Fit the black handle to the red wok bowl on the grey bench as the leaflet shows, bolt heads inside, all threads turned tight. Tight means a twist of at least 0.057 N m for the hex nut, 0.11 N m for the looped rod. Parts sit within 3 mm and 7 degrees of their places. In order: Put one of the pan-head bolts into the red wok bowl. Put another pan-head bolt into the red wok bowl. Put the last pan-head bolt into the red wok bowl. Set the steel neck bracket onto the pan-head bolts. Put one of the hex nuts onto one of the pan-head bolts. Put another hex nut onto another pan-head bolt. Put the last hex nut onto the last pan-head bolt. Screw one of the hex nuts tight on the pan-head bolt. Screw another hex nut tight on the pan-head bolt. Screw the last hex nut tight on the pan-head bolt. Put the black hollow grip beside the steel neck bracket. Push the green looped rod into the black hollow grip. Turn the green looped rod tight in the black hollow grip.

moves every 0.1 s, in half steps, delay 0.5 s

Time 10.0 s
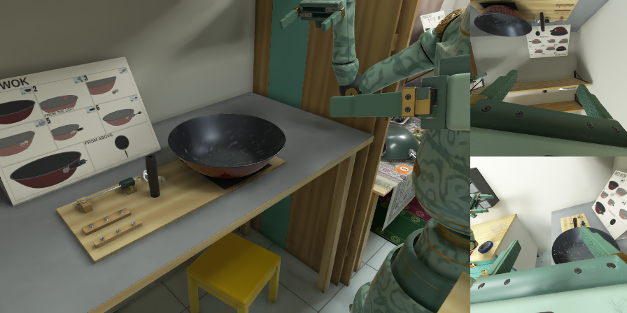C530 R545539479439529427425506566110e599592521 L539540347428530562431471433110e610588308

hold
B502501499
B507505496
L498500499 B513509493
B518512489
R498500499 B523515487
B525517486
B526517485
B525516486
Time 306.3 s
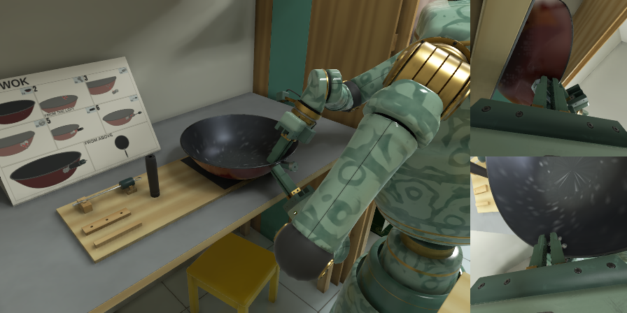C530 R527612437449585486551542575009e589592502 L529614434444444561516420442008e530600351

L501502503537536460500
L501502503543544453500
L501502503540540453500
L499502502527526471500
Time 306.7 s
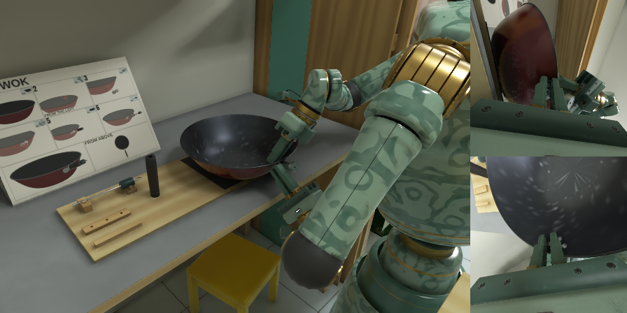C530 R527612437449585486551542575008e588593502 L529613434444445562548418470008e533601348

L500500500505506494488
L501498498483482520500e502500496
L501496498464464538500
L501496498457456547500
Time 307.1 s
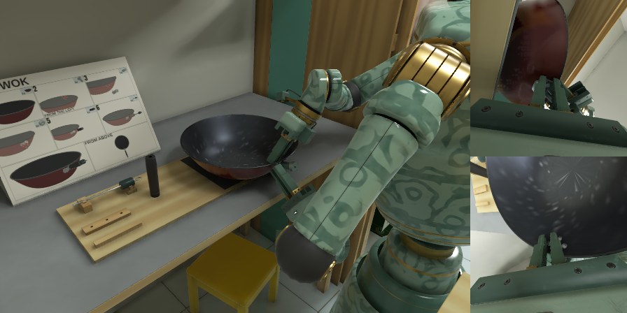C530 R527612437449585486551542575009e588593502 L529614434444444562514421441012e531600350

L502496496458458546500
L501498498473474529500
L502498501491492509510
L500500500499500502505
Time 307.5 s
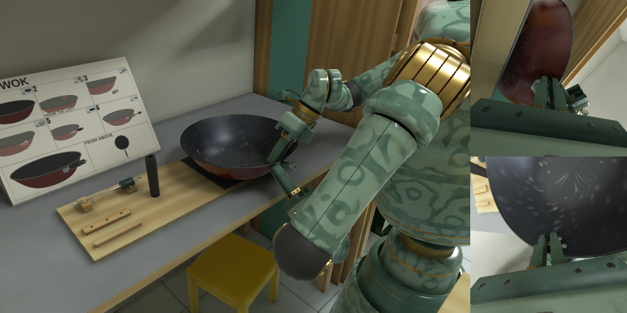C530 R527612437449585486551542575009e588593502 L528614434444444561516420442007e530600351

hold
L501498498500500500500
hold
hold
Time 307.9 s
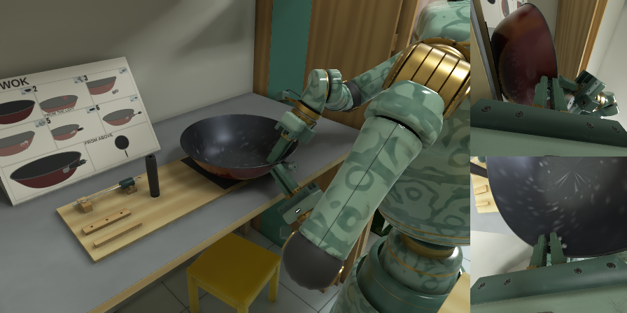C530 R527612437449585486551542575008e589593502 L529613434444444561548418470009e533601348

L502500501
hold
hold
hold
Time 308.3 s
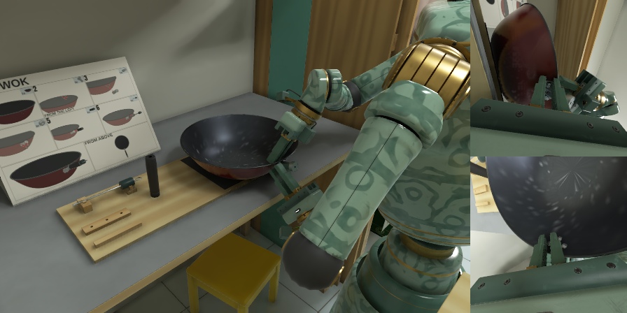C530 R527612437449585486551542575008e588593502 L529613434444444562549418470012e533601348

L500500500517518480500
L499502502538538459500
L499502502546544452500e476494524
L501502503542542454500
L499502502524526472500
L500500500505506494488
L501498498484482518500
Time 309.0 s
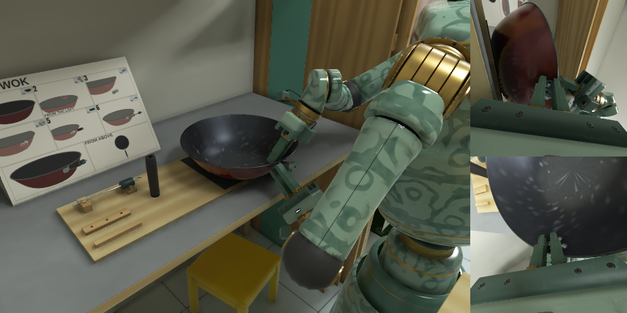C530 R527612437449585486551542575009e588593502 L529614434444445562542417464012e533601348

L501496498466464539500
L501496498457456547500
L501496498458458546500
L501496498473474529500
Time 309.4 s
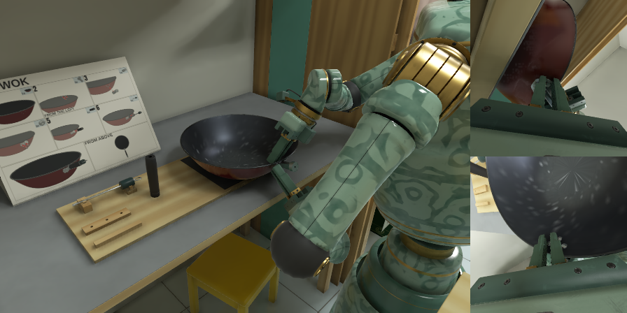C530 R527612437449585486551542575009e588593502 L529614434444445562503424435012e529600352

L500498500494494508510
L500500500516518482504
L502502501534536461500
L501502503543542453500e479494523
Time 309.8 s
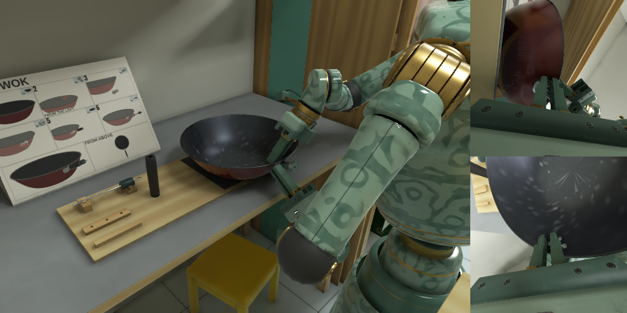C530 R527612437449585486551542575008e588593502 L528614434444444561533417455008e532601349

L500502504542542454500
L499502502527526471500
L500500500506506492488
L501498498484482518500
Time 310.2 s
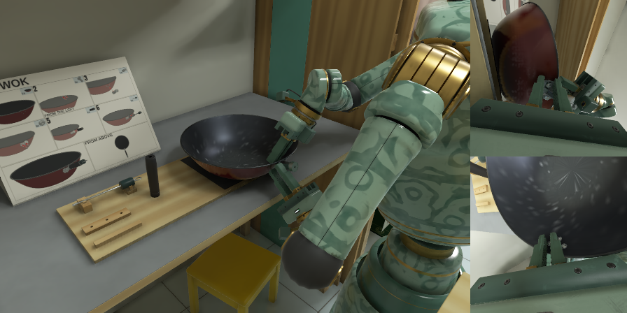C530 R527612437449585486551542575009e588593502 L528614434444444562541417463012e533601348

L501496498463464540500
L501496498456456549500
L502496496458458546500
L501498498473474529500
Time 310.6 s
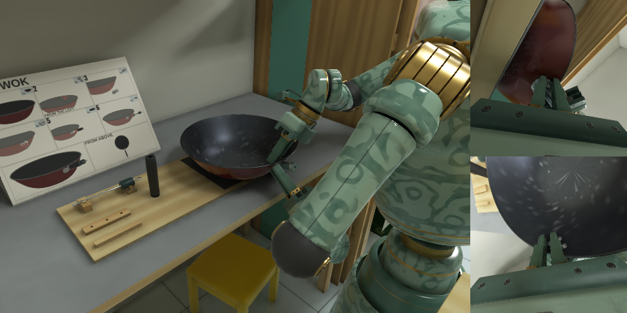C530 R527612437449585486551542575009e589592502 L528614434444444562503424435012e529600352

L500500500494494508510
L502502501516518482505e487496511
L501502503535536460500
L499500502544544451500
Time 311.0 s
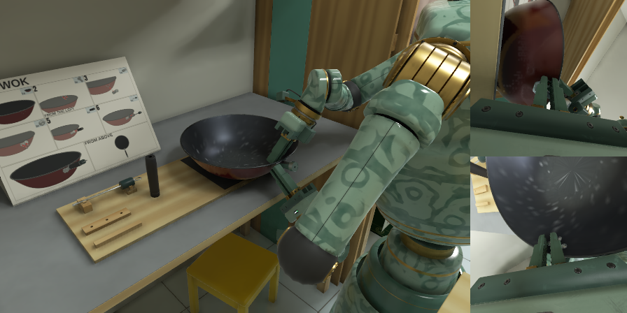C530 R527612437449585486551542575009e589592502 L528614434444444561533417455007e532600349

L499502502542542454500
L501502503527526471500
L502500501505506494488
L501498498483482520500
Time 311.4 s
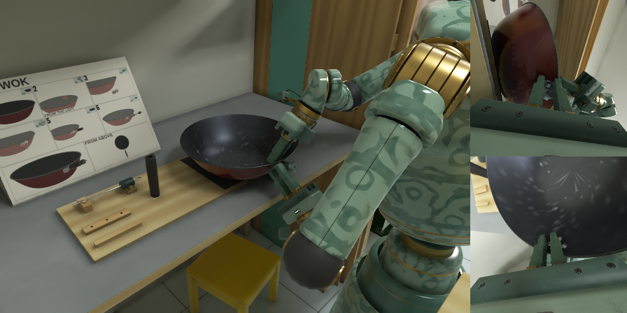C530 R527612437449585487551542575008e589592502 L529614434444444562542417463016e533601348

L502496496466464539500
L502496496457456547500e513504484
L502496496458458546500
L501496498473474529500
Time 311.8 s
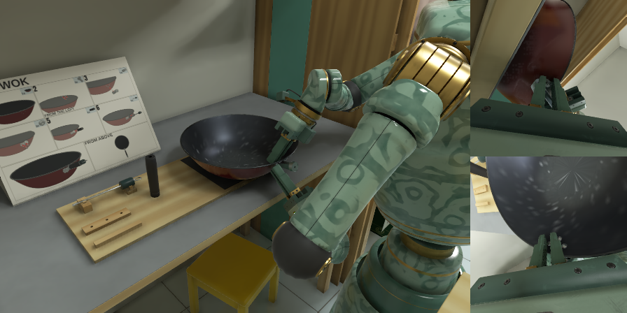C530 R527612437449585486551542575008e589592502 L528614434444444562503425434012e530600352

L501498498494494508510
L500500500516516482504
L499502502536534462500
L500502504543544453500
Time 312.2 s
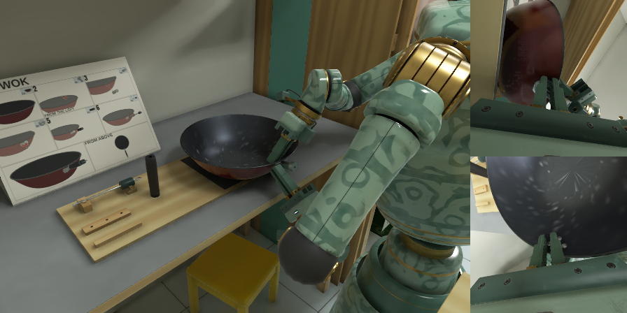C530 R527612437449585486551542575009e589592502 L529614434444444561527418450008e532600349

L501502503542542454500
L500502500527526471500
L500500500506506492488
L501498498484482518500
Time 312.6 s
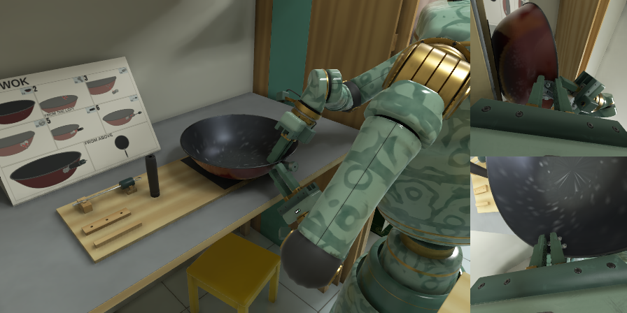C530 R527612437449585486551542575008e588592502 L529614434444445562546417467018e532600348

L501496498464464538500e511502488
L501496498457458547500
L501496498458460546500
L501498498473474529500
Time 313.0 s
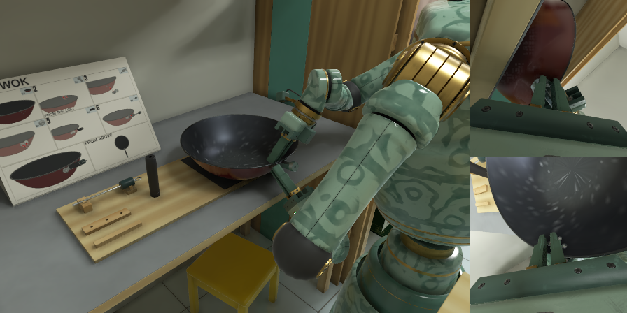C530 R527612437449585486551542575009e588592502 L528614434444444561505424435012e530600351

L500498500494494508510
L500500500516516482505
L501502503535534460500
L501502503543544453500
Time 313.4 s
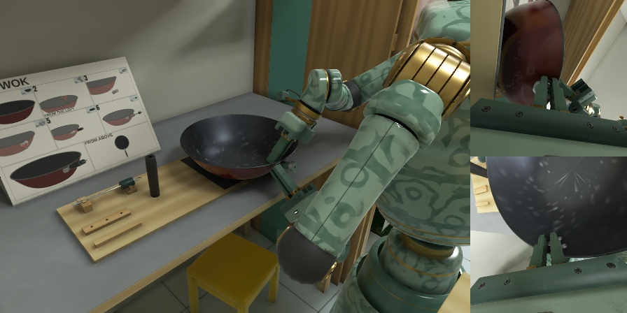C530 R527612437449585486551542575009e589592502 L528614434444445561527417451007e532600349

L501502503542542454500e477494522
L499502502527526471500
L499500502506506492488
L501498498484482518500
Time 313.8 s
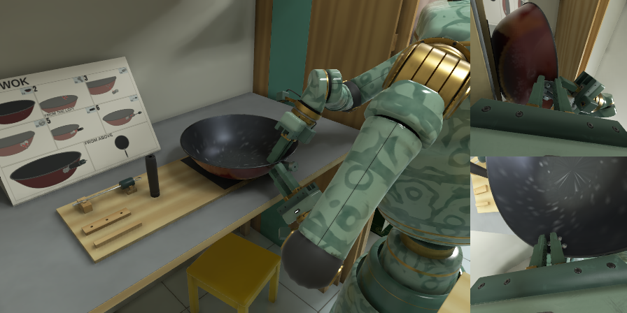C530 R527612437449585486551542575008e589592502 L528614434444444562542417463012e533601348

L502496496465464540500
L502496496457458547500
L501496498458458546500
L501498498473474529500
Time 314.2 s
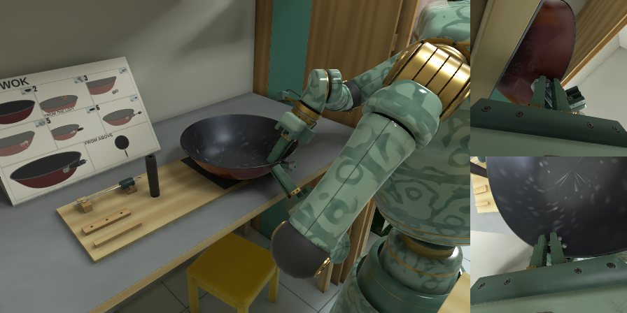C530 R527612437449585486551542575008e588592502 L528614434444445562503424435012e529600352

L501498498494494508510
L500500500516516482504
L501502503534534461500e482494518
L500502504544544451500
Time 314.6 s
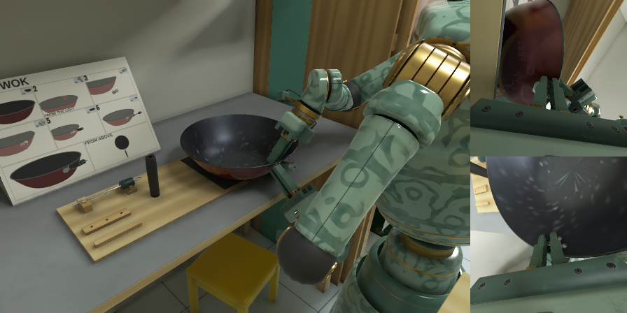C530 R527612437449585486551542575009e589592502 L528614434444444561533417455008e532601349

L501502503542542454500
L502502501526526473500
L500500500505506494488
L500498500484482518500
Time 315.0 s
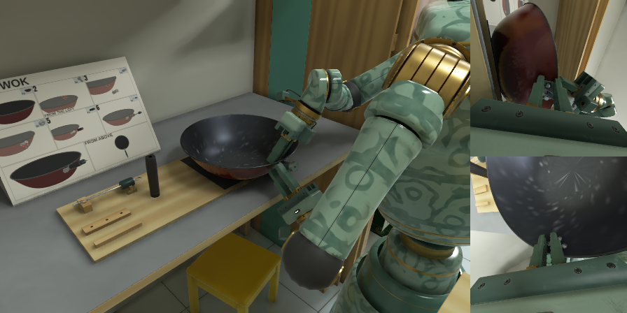C530 R527612437449585486551542575009e588593502 L528614434444444562542417463018e533601348

L501496498464464538500
L501496498457456547500
L501496498458460546500e513502484
L501496498473474529500
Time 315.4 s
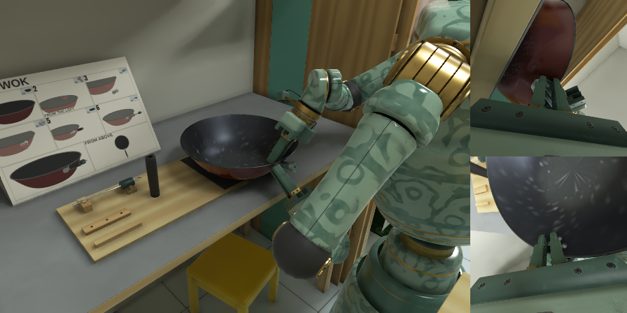C530 R527612437449585486551542575009e589592502 L529614434444444562505424435012e530600352

L500498500490490511510
L500500500499498502505
hold
hold
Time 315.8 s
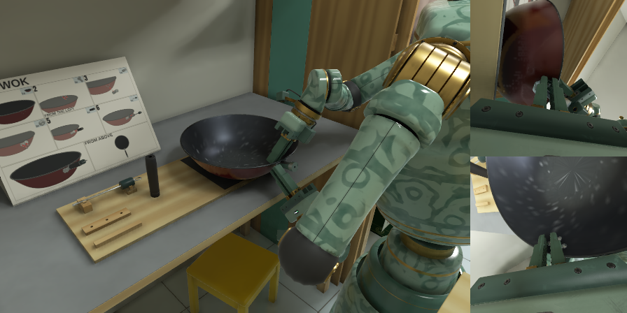C530 R527612437449585486551542575009e589592502 L529614434444444561533417455007e532601349

hold
hold
L500498500517520480500
L499500502538538459500
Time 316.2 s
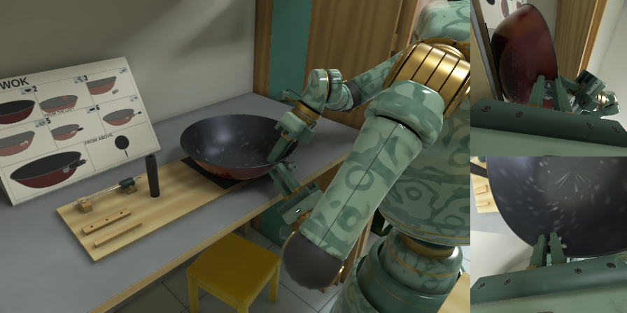C530 R527612437449585486551542575009e589592502 L529614434444444561549418470012e533601348

L500502504544544451500
L503502504539542455500
L502500501526526473500e485496515
L500500500508506493488
L500498500484482518500
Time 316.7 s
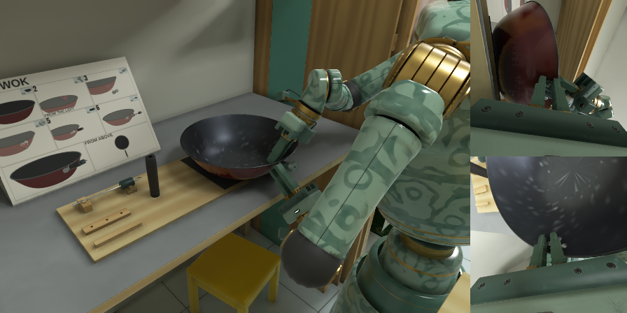C530 R527612437449585487551542575009e589592502 L528614434444444562537417458012e533600348

L501496498463464540500
L502496496457456547500
L501496498460458547500
L501496498473474529500
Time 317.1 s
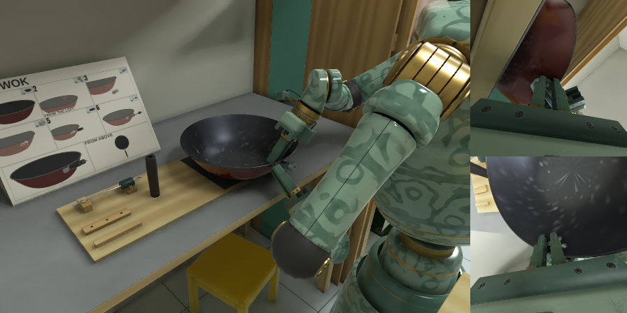C530 R527612437449585486551542575009e589592502 L529614434444444562502425434012e529600351

L501498498493494505510
L500500500517518480504
L499502502536536462500e481496519
L499502502543542453500
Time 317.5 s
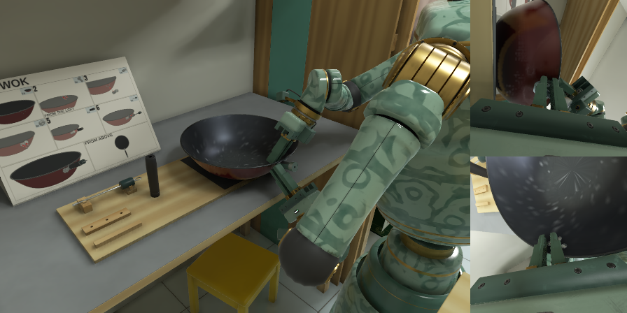C530 R527612437449585486551542575009e589592502 L529614434444444561539417460008e532600349

L501502503542542454500
L501500503527526471500
L500500500505506494488
L501498498484482518500
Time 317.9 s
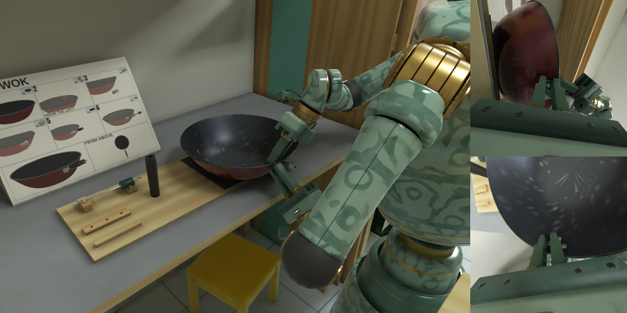C530 R527612437449585486551542575009e589592502 L529614434444445562536417458012e533601348

L501498498466464539500
L501496498457456547500e515504485
L502496496458458546500
L501498498473474529500
